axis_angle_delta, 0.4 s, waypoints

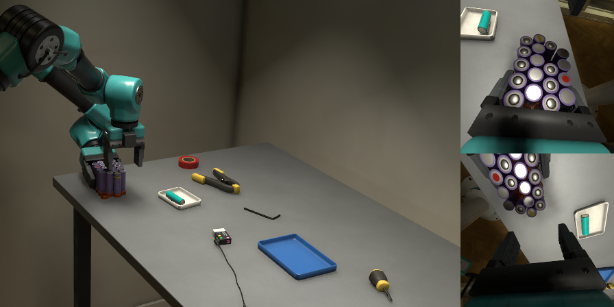R 681 -10 109, 0 0 -100, 99 -16 0, 70. L 681 83 26, -13 -89 -43, -99 14 0, 76. Camera -180 -1560 820, 58 74 -35, 80 -59 7

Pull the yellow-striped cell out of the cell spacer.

right position: 0.0 0.0 0.0
left position: 0.0 -0.2 -1.1; rotation: 0.61 0.54 -0.58 0.9; gripper: 6.0
